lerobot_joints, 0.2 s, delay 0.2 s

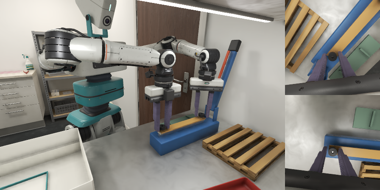R joints 100 18 -103 79 -78 82 -95, 516 -71 104, 0 0 -100, 44 90 0, 35. L joints 104 11 -120 51 -62 79 -33, 608 134 104, 0 0 -100, -92 -40 0, 36. Torso joints 374. Base. Camera 759 -511 398, -58 75 -31, 79 61 -1
{"right_j1.pos": 100.4, "right_j2.pos": 18.1, "right_j3.pos": -102.9, "right_j4.pos": 79.3, "right_j5.pos": -78.4, "right_j6.pos": 82.2, "right_j7.pos": -94.6, "right_grip.pos": 28, "left_j1.pos": 103.8, "left_j2.pos": 10.9, "left_j3.pos": -119.6, "left_j4.pos": 50.8, "left_j5.pos": -62.1, "left_j6.pos": 78.8, "left_j7.pos": -32.7, "left_grip.pos": 28, "t1.pos": 374.0, "forward.pos": 0.0, "left.pos": 0.0, "turn_left.pos": 0.0}

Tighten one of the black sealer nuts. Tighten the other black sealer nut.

{"right_j1.pos": 101.2, "right_j2.pos": 17.7, "right_j3.pos": -104.1, "right_j4.pos": 79.3, "right_j5.pos": -77.7, "right_j6.pos": 81.7, "right_j7.pos": -89.0, "right_grip.pos": 15, "left_j1.pos": 103.7, "left_j2.pos": 10.9, "left_j3.pos": -119.5, "left_j4.pos": 50.8, "left_j5.pos": -62.1, "left_j6.pos": 78.9, "left_j7.pos": -38.3, "left_grip.pos": 16, "t1.pos": 374.4, "forward.pos": -0.1, "left.pos": 0.0, "turn_left.pos": 0.0}
